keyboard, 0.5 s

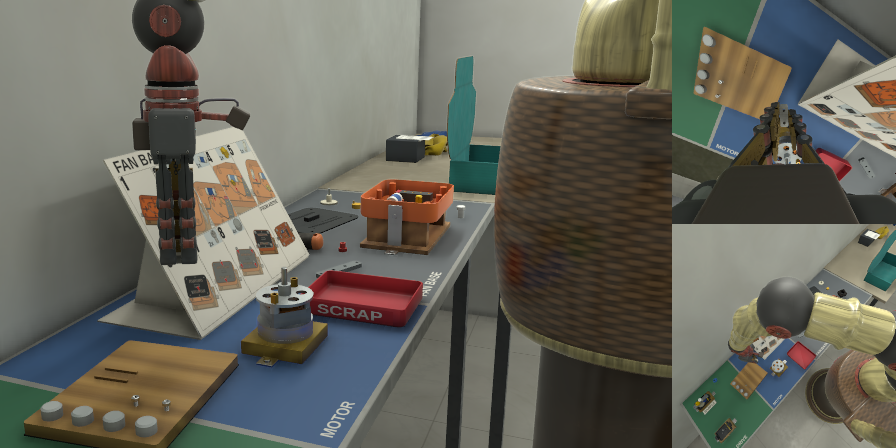R -202 264 831, -2 100 -1, -19 0 98, 12. Base. Camera 414, 0 27 96, 100 0 0

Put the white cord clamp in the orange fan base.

> d82 r18 w84 e6 x4
